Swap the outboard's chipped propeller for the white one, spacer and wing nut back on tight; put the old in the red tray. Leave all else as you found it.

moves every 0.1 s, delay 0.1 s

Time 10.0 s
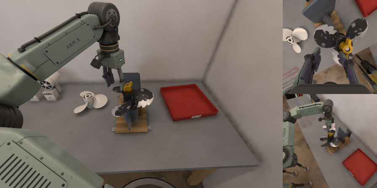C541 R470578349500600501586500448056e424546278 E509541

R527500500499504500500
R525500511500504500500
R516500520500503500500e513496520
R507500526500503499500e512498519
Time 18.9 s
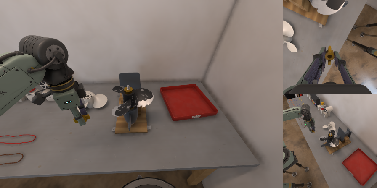C541 R441593314500600500543500410023e414554231 E509541

R497552497e495526493
R499552499e495526495
R499551500e496525497
R500552500e497524499
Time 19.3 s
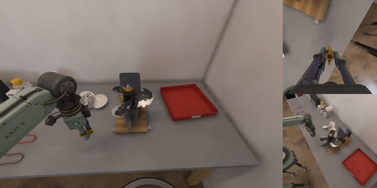C541 R439616313500600500543500410023e412566227 E509541

R500551500e497525498
R500545500e498524500
R500535500e499517500
R501526499
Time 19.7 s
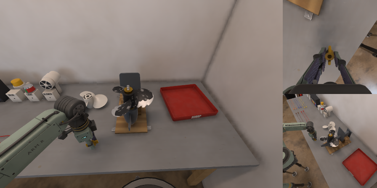C541 R439638313500600500543500410023e411577227 E509541

R500516500500500500522
R500508500
hold
hold
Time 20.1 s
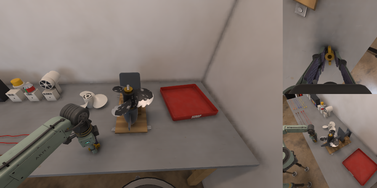C541 R439646313500600500543500410029e411580227 E509541

hold
hold
hold
hold
R500487500
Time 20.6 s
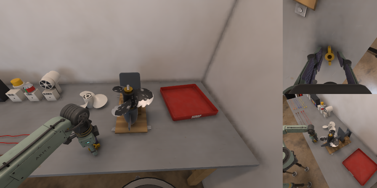C541 R439646313500600500543500410046e411580227 E509541

R500473500500500500508
R500461500
R500454500e502475500
R500450500e503472501
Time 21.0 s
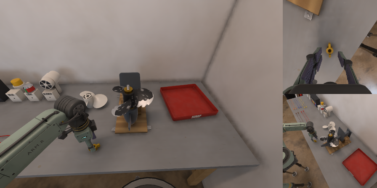C541 R439633313500600500543500410052e411576227 E509541

R500445500e504471502
R500445501e504474503
R501445502e504475505
R504445504e505473509
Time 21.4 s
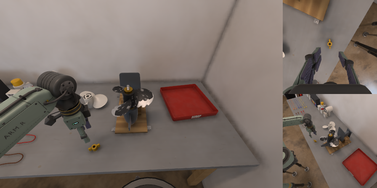C541 R439610313500600500543500410054e412564227 E509541

R507447506e506471513
R512448511e507470518
R517450516e508469524
R524456521e505480535
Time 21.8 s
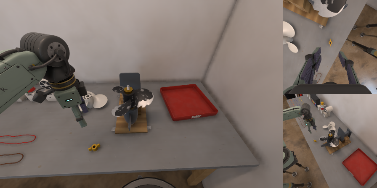C541 R443587316500600500543500410054e415552233 E509541

R530462526e503489546
R535473530e504494552
R539481534e507496556
R542488536e510499556
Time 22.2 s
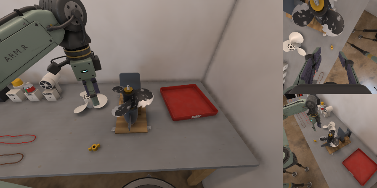C541 R455573326500600500543500410054e417545251 E509541

R543491537e515498556
R542495535
R539498532
R530508525
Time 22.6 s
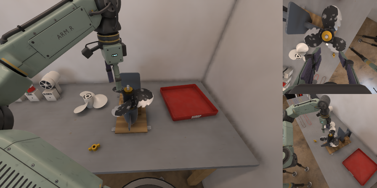C541 R475568342500600499543499410054e424543274 E509541

R519518517e507502516
R508525508
R503527502
R500523500
